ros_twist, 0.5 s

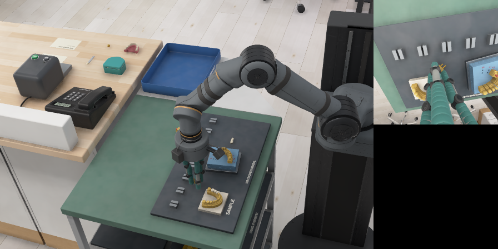R 318 -435 53, 0 0 -100, -83 -55 0, 20. Base. Camera 1315 -8 1255, -69 -30 -66, -33 94 -9

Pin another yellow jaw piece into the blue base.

twist: {linear: {x: 0.000, y: 0.001, z: 0.024}, angular: {x: -0.01, y: 0.00, z: 0.00}}
gripper: {position: 0.014}
cmd_vel: {linear: {x: 0.000, y: 0.000}, angular: {z: 0.000}}
